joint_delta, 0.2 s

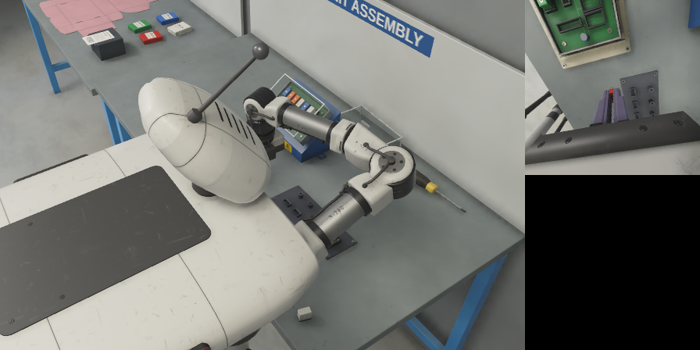R joints 8 110 -80 118 -67 90 22, 478 331 102, 0 -1 -100, 100 -2 0, 6. Torso joints 554. Base. Camera -74 -536 1044, 39 62 -68, 84 -55 -1

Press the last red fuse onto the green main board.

R386504471407492503514494 T499 B500500500
